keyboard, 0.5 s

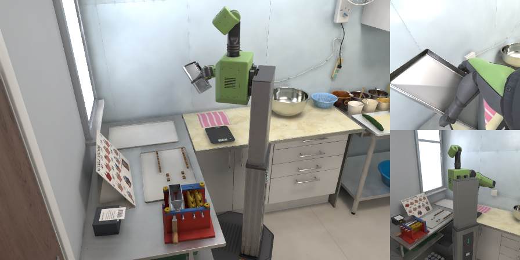R 1 767 2085, -58 63 51, 64 -3 77, 96, tips 16 -25 117, 22 114 119, 4 112 122, -12 112 119. Base. Camera 1973, -2 49 87, 100 3 0

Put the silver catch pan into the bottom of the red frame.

> a1 B 0 0 -15.0
